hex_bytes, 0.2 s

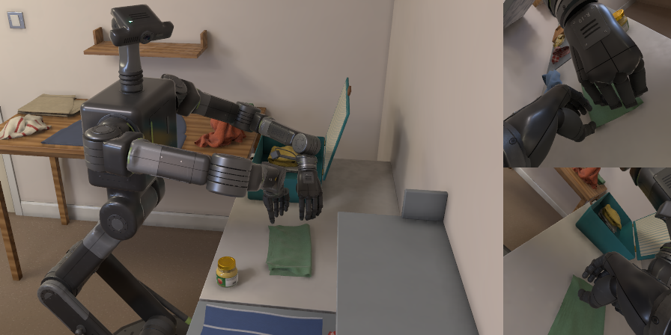R 63 893 1477, 8 100 -1, 9 1 100, 22, tips 15 29 125, 21 67 125, 4 66 125, -13 67 121, -28 69 109. L 161 893 1495, 0 100 0, -3 0 100, 22, tips 15 -29 124, 21 -66 125, 4 -66 126, -12 -67 122, -28 -69 109. Base. Camera 951, 0 44 90, 100 0 0

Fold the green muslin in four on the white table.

7EC87784F7F07E4792C048008008008008008008008008008008008008008008007D47CA8517FF80A85DBEF800800800800800800800800800800800800800800800800800800
